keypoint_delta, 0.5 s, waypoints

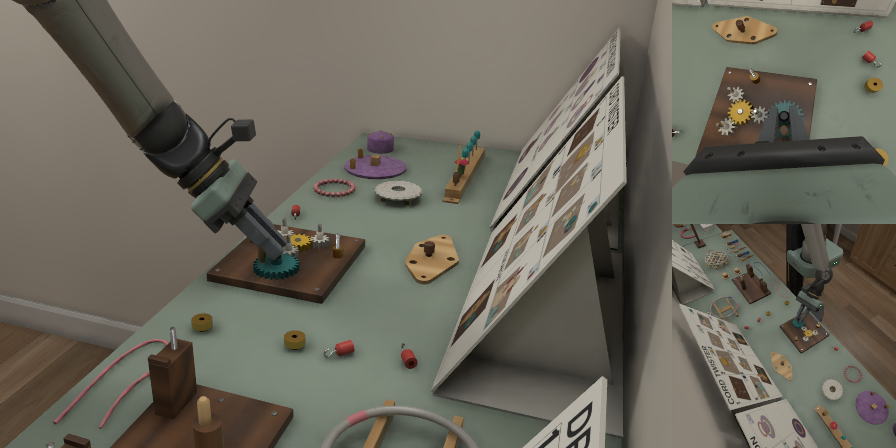R -82 429 862, 67 74 -7, -11 0 -99, 15. Camera 1260, 0 42 91, 100 0 0

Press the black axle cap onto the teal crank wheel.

R500509499499499493501499508
